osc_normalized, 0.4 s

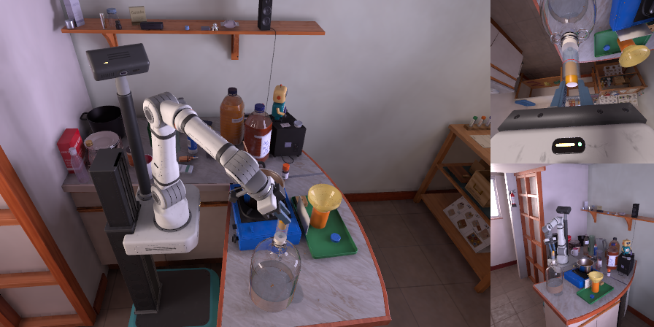R 462 -334 1339, 60 -5 -80, 8 100 -1, 22. Base. Camera 275 -935 2037, 8 77 -63, 100 -7 4

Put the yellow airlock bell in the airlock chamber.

[0.000, 0.000, 0.000, 0.000, 0.000, 0.000, 0.25, 0.000, 0.000, 0.000]
